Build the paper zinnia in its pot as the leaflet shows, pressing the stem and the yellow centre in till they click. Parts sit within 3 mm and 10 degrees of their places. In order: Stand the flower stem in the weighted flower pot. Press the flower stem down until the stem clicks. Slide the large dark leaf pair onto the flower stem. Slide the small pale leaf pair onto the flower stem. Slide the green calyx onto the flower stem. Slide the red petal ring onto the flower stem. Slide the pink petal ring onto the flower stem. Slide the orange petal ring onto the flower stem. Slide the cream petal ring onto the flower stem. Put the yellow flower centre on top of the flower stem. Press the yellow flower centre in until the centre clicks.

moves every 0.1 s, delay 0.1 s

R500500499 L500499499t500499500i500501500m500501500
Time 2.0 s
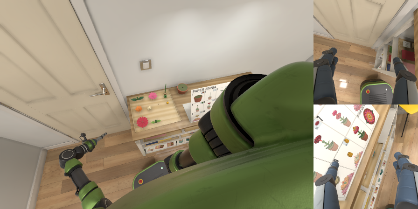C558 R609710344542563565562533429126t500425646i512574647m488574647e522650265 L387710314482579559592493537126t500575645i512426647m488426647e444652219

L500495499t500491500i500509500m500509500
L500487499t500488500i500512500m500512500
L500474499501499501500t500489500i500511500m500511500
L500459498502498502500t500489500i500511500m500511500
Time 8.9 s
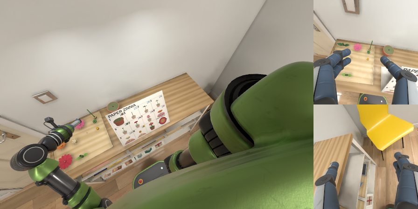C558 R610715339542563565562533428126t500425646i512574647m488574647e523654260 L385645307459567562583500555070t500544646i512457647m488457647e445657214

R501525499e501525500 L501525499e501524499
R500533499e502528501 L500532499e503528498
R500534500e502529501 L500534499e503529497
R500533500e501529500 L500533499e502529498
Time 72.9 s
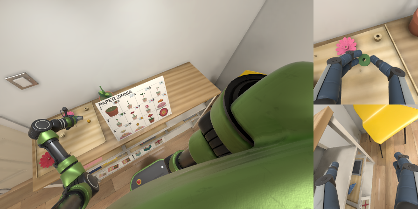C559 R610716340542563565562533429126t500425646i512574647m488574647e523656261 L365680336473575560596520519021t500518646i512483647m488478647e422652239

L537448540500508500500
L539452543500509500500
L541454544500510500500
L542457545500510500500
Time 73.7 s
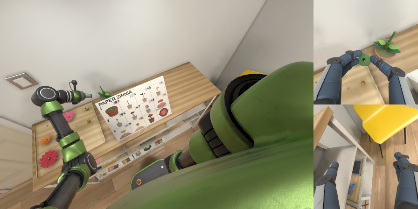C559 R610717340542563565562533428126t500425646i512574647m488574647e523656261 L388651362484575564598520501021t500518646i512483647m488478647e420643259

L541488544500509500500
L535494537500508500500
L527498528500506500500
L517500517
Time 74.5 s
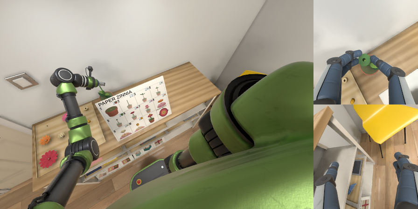C559 R610717340542563565562533428126t500425646i512574647m488574647e523656261 L405647381492575566597520489021t500518646i512483647m488478647e422635272

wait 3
L500501498500500501500
L500503498499500503500
L500505498
L501507498499500503500
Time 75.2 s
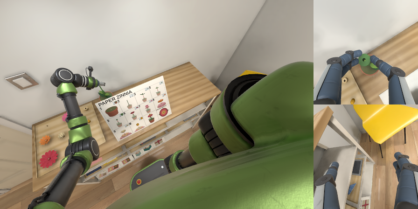C559 R610717340542563565562533429126t500425646i512574647m488574647e523656261 L405647381491575566597521489021t500518646i512483647m488478647e422636272

L500509498
L500511499
L500517499
L500523499
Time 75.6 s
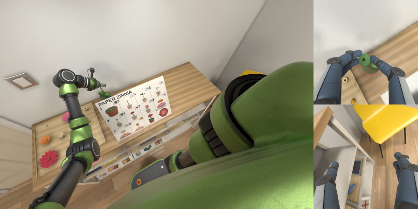C559 R610717340542563565562533428126t500425646i512574647m488574647e523656261 L405650380489575565597523489021t500518646i512483647m488478647e423636272

L500529498
L500529498
L500525498
L500519499
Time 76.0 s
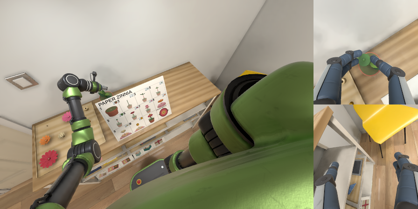C559 R610717340542563565562533428126t500425646i512574647m488574647e523656261 L405658381489575565597523488021t500518646i512483647m488478647e424638270

L500511499
hold
hold
hold
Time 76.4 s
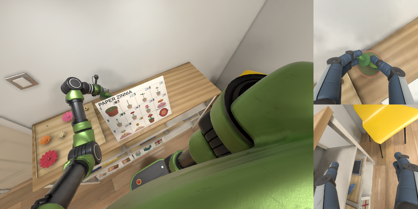C559 R610717340542563565562533428126t500425646i512574647m488574647e523656261 L405663381489575565597523489021t500518646i512483647m488478647e424639268

hold
Lt500501501i500497501m500501500
Lt500513504i500484504m500488503
Lt500532505i500470504m500476504
Lt500545501i500455501m500457501
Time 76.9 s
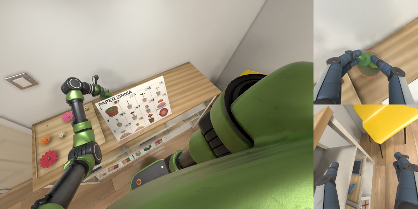C559 R610717340542563565562533428126t500425646i512574647m488574647e523656261 L405663380489575565597523489027t500521647i512479648m488476648e424639268

Lt500541497i500463499m500461498
Lt500527495i500472495m500472495
Lt500514496i500485496
Lm500494498
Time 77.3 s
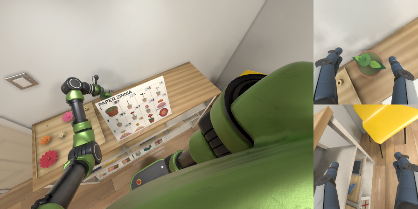C559 R610717340542563565562533428126t500425646i512574647m488574647e523656261 L405663380489575565597523488119t500569648i512434649m488432649e424639268

hold
L500495499t500493500i500508500m500508500
L500486499t500489500i500512500m500512500
L500472499t500489499m500511499
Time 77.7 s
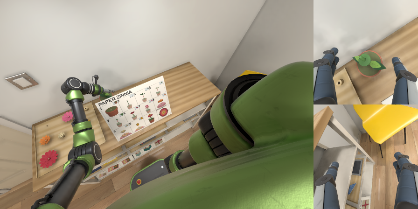C559 R610717340542563565562533428126t500425646i512574647m488574647e523656261 L405663380489575565597523488126t500573646i512428647m488428647e424639268

L500456499t500490499i500509499m500510499
L495451490501497498500t500489499i500510499m500511499
L486458476502492496500t500488500i500510499m500512500
L476474460503486494500t500488500i500511500m500513500
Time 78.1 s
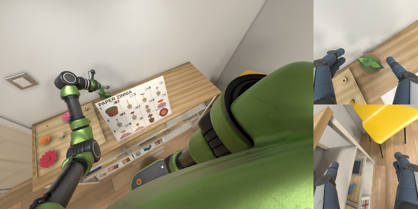C559 R610717340542563565562533428126t500425646i512574647m488574647e523656261 L405651380489575565597523490094t500556645i512445647m488445646e423637271

L468490447503481492500t500487496i500512497m500513495
L464502440504478490500t500488491i500513492m500513490
L462508437504476490500t500486485i500513487m500513485
L461511437504476489500t500488488i500512487m500511489
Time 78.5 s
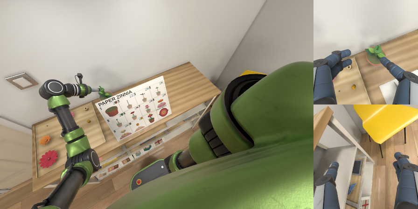C559 R610717340542563565562533429126t500425646i512574647m488574647e523656261 L396647367484574565599516506066t500542642i512458643m488461642e422643261

L461512437504476489500t500489493i500511492m500510494
L461513438502476489500t500490497i500510496m500510498
L462515438501476489500t500494499i500506499m500506499
L463516439499476488500t500494499i500506499m500506499
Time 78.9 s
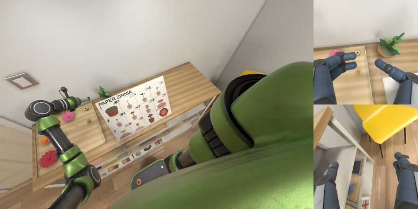C559 R610717340542563565562533429126t500425646i512574647m488574647e523656261 L384650348476574563595504532038t500528630i512473631m488474631e424651246

L464518440498477487500t500498500i500502500m500501500
L464519442496477487500t500496498i500503499m500503499
L464521444495478486500t500498500i500503500m500502500
L465521446494478486500t500496498i500503499m500503499
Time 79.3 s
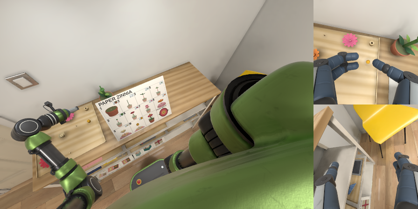C559 R610717340542563565562533429126t500425646i512574647m488574647e523656261 L371657327472579554582491557027t500522629i512478630m488479630e426654235

L466522447493479486500t500499501i500502500m500501500
L468523449492480485500t500497499i500502499m500502499
L469524450491480485500t500501502i500500501m500500501
L469524452491481484500t500501501
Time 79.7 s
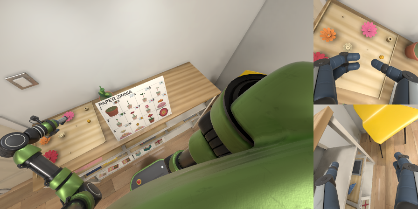C559 R610717341542563565562533429126t500425646i512574647m488574647e523656261 L360664311474587542565484574022t500519628i512480630m488481630e426655230

L469524453490481484500m500499501
L469524454490481484500
L470525454490481484500
L470525454490481484500
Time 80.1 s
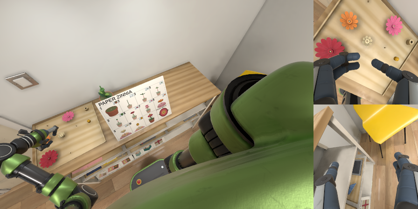C559 R610716341542563565562533429126t500425646i512574647m488574647e523656261 L351672297483595528546483587024t500521630i512480631m488480631e423655228

L470525454490482484500
L471528455490482485500
L473532459491484486500
L479534467493487489500
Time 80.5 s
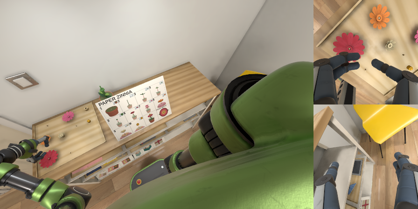C559 R610716341542563565562533429126t500425646i512574647m488574647e524656261 L342680283495599516526486596024t500521630i512480631m488480631e417653227

L487532479
L494525489498495497500
L499516495
hold
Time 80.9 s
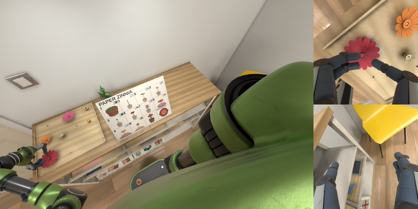C559 R610716341542563565562533429126t500425646i512574647m488574647e524656261 L337690276502599511516489598024t500521630i512480631m488480631e414652226

hold
L501500499
hold
hold
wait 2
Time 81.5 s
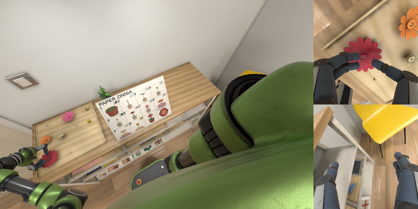C559 R610716341542563565562533429126t500425646i512574647m488574647e524656261 L337691276502599511515489598024t500521630i512480631m488480631e414652226

L501499500
hold
hold
L501499500
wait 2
L503505497
L505511496
L505515496
L504513497
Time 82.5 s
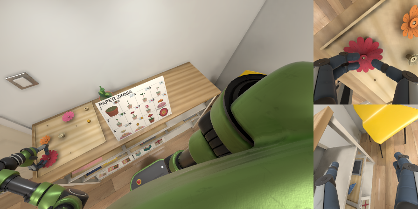C559 R610716341542563565562533429126t500425646i512574647m488574647e524656261 L338693275502599511515489598024t500521630i512480631m488480631e415653226

L502509498
hold
hold
hold
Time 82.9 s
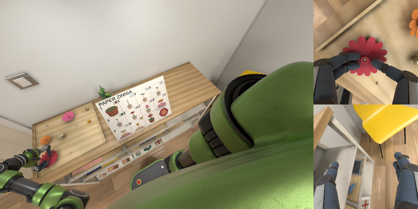C559 R610716341542563565562533429126t500425646i512574647m488574647e524656261 L338696275502599511515489598024t500521630i512480631m488480631e416653225

hold
Lt500496500i500505500m500504500
Lt500495500m500505500
Lt500495500i500505500m500505500
Lt500495500i500505500m500505500
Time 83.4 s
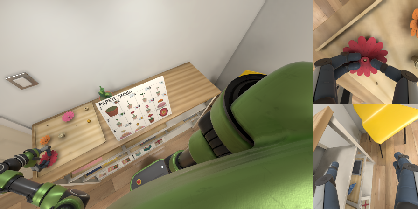C559 R610716341542563565562533429126t500425646i512574647m488574647e524656261 L338696275502599511515489598018t500518630i512483631m488483631e416653225

Lt500495500i500505500m500505500
Lt500495500i500505500m500505500
Lt500495500i500506500m500505500
Lt500501500i500500499m500505500
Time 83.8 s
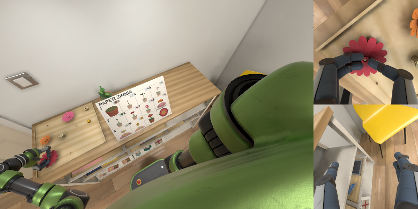C559 R610716341542563565562533429126t500425646i512574647m488574647e524656261 L338696275502599511515489598007t500512630i512487631m488488631e416653225

Lt500499499i500502498m500501499
Lt500497498i500503498m500502498
hold
Lt500497499m500501499
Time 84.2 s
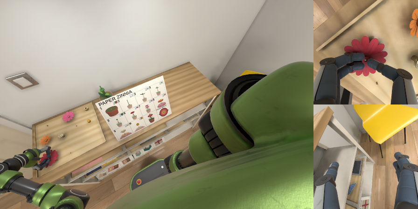C559 R610716341542563565562533429126t500425646i512574647m488574647e523656261 L338696275502599511515489598005t500511629i512489631m488491631e416653225

hold
Lt500497498i500504498m500502499
Lt500496498
hold
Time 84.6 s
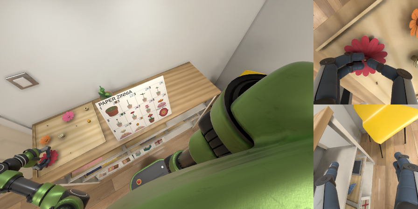C559 R610716341542563565562533429126t500425646i512574647m488574647e523656261 L338696275502599511515489598004t500511629i512488631m488490631e416653225

hold
L501495500
L501491500
L502484502
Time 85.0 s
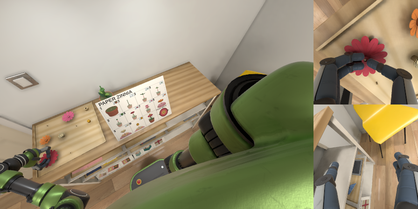C559 R610716341542563565562533429126t500425646i512574647m488574647e523656261 L338696275502599511515489598004t500511629i512488631m488490631e416653225

L504478505
L509468513500499501500
L514459521
L521454532
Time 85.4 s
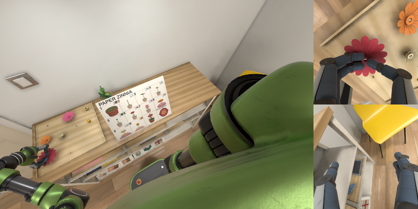C559 R610716341542563565562533429126t500425646i512574647m488574647e524656261 L339690276502599511515489598004t500511629i512488631m488490631e416653226

L527454542500499500500
L532460550
L535466555500499500500
L537471558501499500500
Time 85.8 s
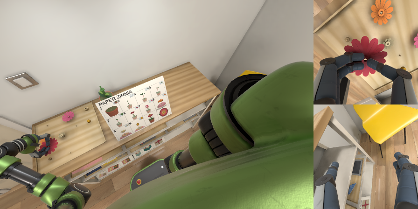C559 R610716341542563565562533428126t500425646i512574647m488574647e524656261 L348676290501599510514490599004t500511629i512488631m488490631e416653229

L538473559501498500500
L538475560
L538475559
L538475560501499500500
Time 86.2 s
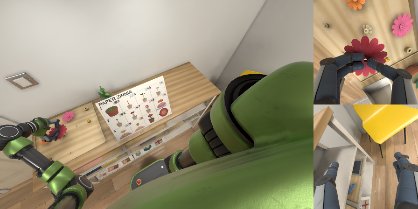C559 R610716340542563565562533428126t500425646i512574647m488574647e523656261 L357669306501599511512489599004t500511629i512488631m488490631e418652236

L539476559501499500500
L539477560
L538478559501498500500
L538480559
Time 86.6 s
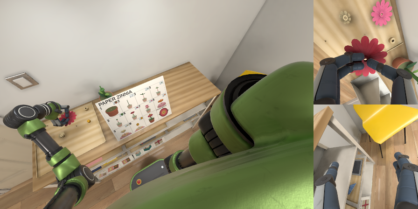C559 R610717340542563565562533428126t500425646i512574647m488574647e523656261 L370661327500599511511489599004t500511629i512488631m488490631e418649245

L537482558
L537484558501499500500
L536485557
L536488557501499500500
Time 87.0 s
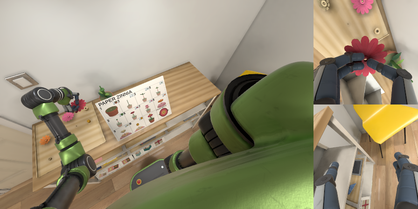C559 R610717340542563565562533428126t500425646i512574647m488574647e523656261 L382655345500599511509489599004t500511629i512488631m488490631e419645256

L536490556501499500500
L536493555501498501500i500505497
L536495554
L535497553
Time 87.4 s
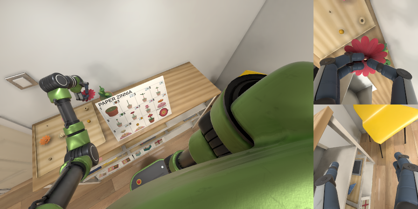C559 R610717340542563565562533428126t500425646i512574647m488574647e523656261 L392653362500599511508489599004t500511629i512488631m488490631e421639267

L533498550502499500500
L527499542
L520500532
L513500519
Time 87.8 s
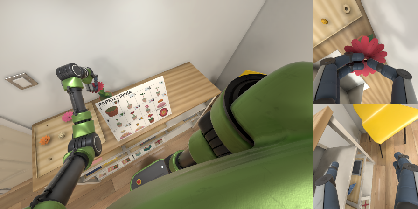C559 R610717340542563565562533428126t500425646i512574647m488574647e523656261 L402652377499599512507488599004t500511629i512488631m488490631e425633276

hold
hold
hold
hold
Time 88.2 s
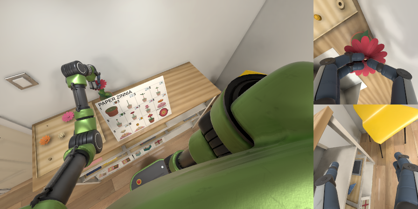C559 R610717340542563565562533428126t500425646i512574647m488574647e523656261 L404652381499599513507487599004t500511629i512488631m488490631e426631279

hold
hold
L499499498
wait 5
L500502498501500500500
L500505498502500500500
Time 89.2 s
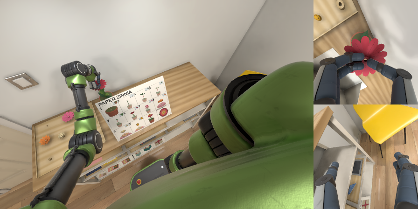C559 R610717340542563565562533428126t500425646i512574647m488574647e523656261 L404652381500599513507487599004t500511629i512488631m488490631e426631279

L500508497m500501500
L500509498
L500511498
L500514498t500498498i500504497m500501500
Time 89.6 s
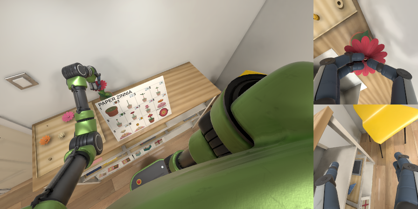C559 R610717340542563565562533428126t500425646i512574647m488574647e523656261 L404654381500599515507486599004t500511629i512489631m488490631e426632278

L500517499
L500518499
L500517499t500497499
L500516498
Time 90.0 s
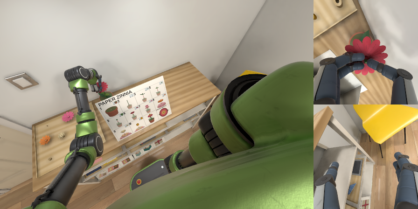C559 R610717340542563565562533428126t500425646i512574647m488574647e523656261 L404659381499599515507485599005t500511628i512489630m488490631e427633276

L500512498m500501499
L500508498t500496498i500504498
hold
Lm500502499
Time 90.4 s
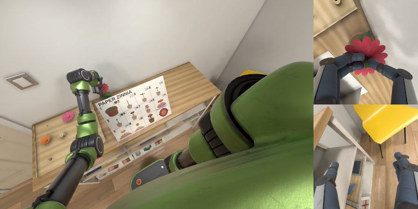C559 R610717340542563565562533428126t500425646i512574647m488574647e523656261 L404663381499599515507485599004t500511629i512489630m488490631e427634276

hold
hold
Lt500498499i500502499m500501499
Lt500499500i500501500m500501500
Lt500502500i500498500m500498500
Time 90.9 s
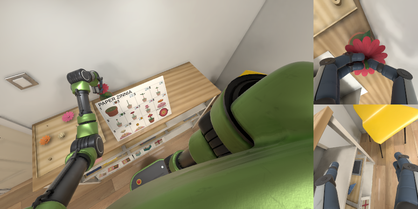C559 R610717340542563565562533428126t500425646i512574647m488574647e523656261 L404663381499599515507485599005t500511629i512489630m488490631e427634276

Lt500503500i500497500m500497500
Lt500504500i500495500m500495500
Lt500506500i500495500m500493500
hold
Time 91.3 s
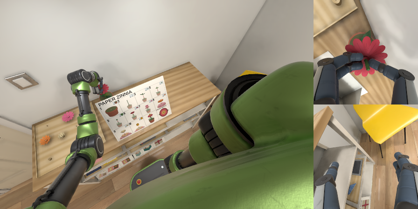C559 R610717340542563565562533428126t500425646i512574647m488574647e523656261 L404664381500599514507486599012t500515629i512485630m488486631e427634275

hold
Lt500501501
Lt500501501i500499501
hold
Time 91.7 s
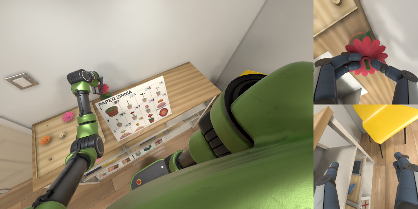C559 R610717340542563565562533428126t500425646i512574647m488574647e523656261 L404663381500599515507485599019t500519629i512483630m488482631e427634275

hold
L500491499
L499481499
L497465497502500501500
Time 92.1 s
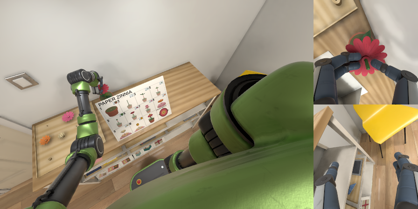C559 R610717340542563565562533428126t500425646i512574647m488574647e523656261 L404662381500599515507485599020t500519630i512482631m488482631e427634275

L494457494503499502500
L483464487509499505500
L472479480515499508500
L463496474519498510500
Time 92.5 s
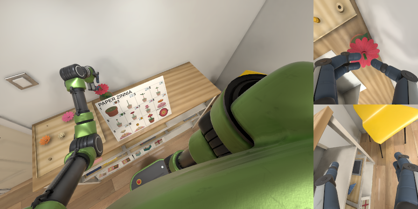C559 R610717340542563565562533428126t500425646i512574647m488574647e523656261 L403652380498598518507482598020t500519630i512482631m488482631e426633276

L458504471522498511500
L454510469522498511500
L450514466521498511500
L446519465518498510500
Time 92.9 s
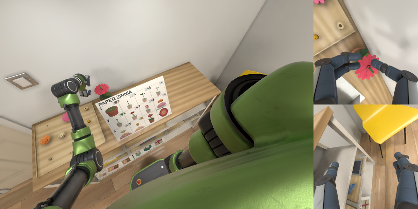C559 R610717340542563565562533429126t500425646i512574647m488574647e523656261 L388652372486590541509460591020t500519630i512482631m488482631e426643262

L444523464512497507500
L443528464504497503500
L443531465496497499500
L446533469488498495500
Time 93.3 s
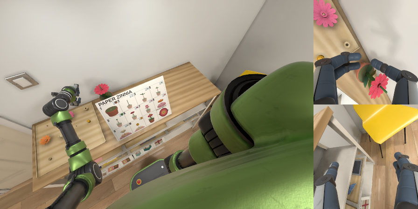C559 R610717340542563565562533429126t500425646i512574647m488574647e523656261 L371660361479584551509450586020t500519630i512482631m488482631e425650249

L451533472483498492500
L456532476479498490500
L459531477478498489500
L461530478477498489500
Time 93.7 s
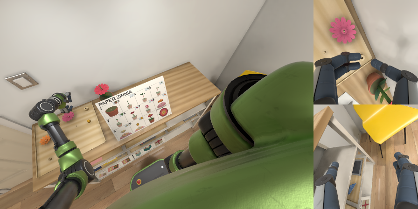C559 R610717340542563565562533429126t500425646i512574647m488574647e523656261 L356670353485592535504465594020t500519630i512482631m488482631e418647251

L462531479477499489500
L466534481479499490500
L470537483481499491500
L480536487487499494500
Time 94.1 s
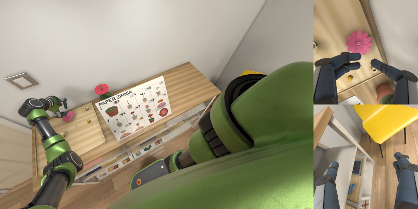C559 R610716340542563565562533429126t500425646i512574647m488574647e524656261 L345681346496599512500488599020t500519630i512482631m488482631e406638258

L489530492
L496520495
L499510498499500500500
hold
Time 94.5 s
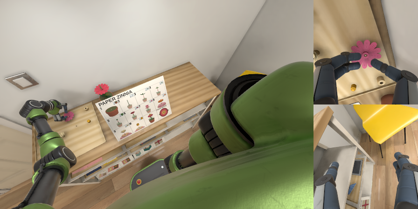C559 R610716340542563565562533429126t500425646i512574647m488574647e524656261 L341690344500600503499497600020t500519630i512482631m488482631e401633262

hold
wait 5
L502499499
hold
hold
